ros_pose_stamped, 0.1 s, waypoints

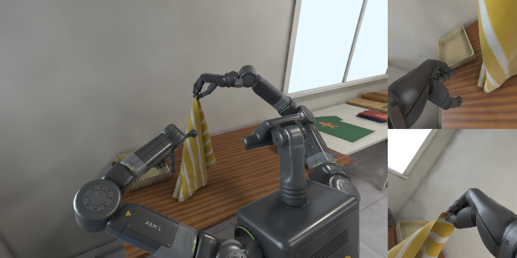R 580 19 482, 43 51 -74, 48 57 67, 0, tips 16 37 125, 21 51 126, 4 50 126, -13 47 121, -28 49 109. L 522 205 207, 0 0 -100, -99 -17 0, 57, tips 15 -11 124, 21 -83 125, 4 -82 125, -12 -82 122, -28 -85 109. Base. Camera -155 407 701, 81 -41 -41, -46 -88 -5
right_pose: {position: {x: 0.5798, y: 0.0193, z: 0.4815}, orientation: {x: 0.320, y: 0.878, z: 0.336, w: 0.122}}
right_gripper: {position: 0.0000}
right_thumb: {thumb_x: 0.0163, thumb_y: 0.0372, thumb_z: 0.1251}
right_index: {index_x: 0.0212, index_y: 0.0509, index_z: 0.1258}
right_middle: {middle_x: 0.0041, middle_y: 0.0495, middle_z: 0.1265}
right_ring: {ring_x: -0.0126, ring_y: 0.0470, ring_z: 0.1212}
right_little: {little_x: -0.0279, little_y: 0.0488, little_z: 0.1094}
left_pose: {position: {x: 0.5223, y: 0.2051, z: 0.2070}, orientation: {x: -0.764, y: 0.645, z: -0.002, w: 0.000}}
left_gripper: {position: 0.0567}
left_thumb: {thumb_x: 0.0149, thumb_y: -0.0107, thumb_z: 0.1239}
left_index: {index_x: 0.0210, index_y: -0.0826, index_z: 0.1252}
left_middle: {middle_x: 0.0038, middle_y: -0.0823, middle_z: 0.1251}
left_ring: {ring_x: -0.0122, ring_y: -0.0823, ring_z: 0.1219}
left_little: {little_x: -0.0278, little_y: -0.0850, little_z: 0.1091}
base: {forward: 0.0000, left: 0.0000, turn_left: 0.000}

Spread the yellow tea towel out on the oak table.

right_pose: {position: {x: 0.5828, y: 0.0453, z: 0.4816}, orientation: {x: 0.312, y: 0.880, z: 0.337, w: 0.123}}
right_thumb: {thumb_x: 0.0218, thumb_y: 0.0822, thumb_z: 0.0982}
right_index: {index_x: 0.0181, index_y: 0.0246, index_z: 0.1116}
right_middle: {middle_x: 0.0055, middle_y: 0.0349, middle_z: 0.1180}
right_ring: {ring_x: -0.0126, ring_y: 0.0479, ring_z: 0.1211}
left_pose: {position: {x: 0.5222, y: 0.2051, z: 0.2069}, orientation: {x: -0.764, y: 0.645, z: -0.002, w: 0.000}}
left_gripper: {position: 0.0569}
left_thumb: {thumb_x: 0.0148, thumb_y: -0.0100, thumb_z: 0.1243}
left_index: {index_x: 0.0210, index_y: -0.0830, index_z: 0.1253}
left_middle: {middle_x: 0.0038, middle_y: -0.0822, middle_z: 0.1257}
left_ring: {ring_x: -0.0122, ring_y: -0.0825, ring_z: 0.1220}
left_little: {little_x: -0.0273, little_y: -0.0853, little_z: 0.1096}
base: {forward: -0.0039, left: -0.0140, turn_left: -0.016}
